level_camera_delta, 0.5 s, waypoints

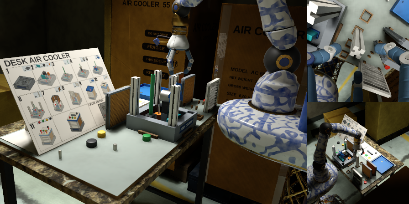R 111 234 1139, 1 100 0, 51 0 86, 65, tips 0 -41 147, 35 20 146, -35 21 147. Base. Camera 437, 2 32 95, 100 -6 0

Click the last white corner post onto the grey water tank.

R500574500500498499485t500508500i494497500m508495500
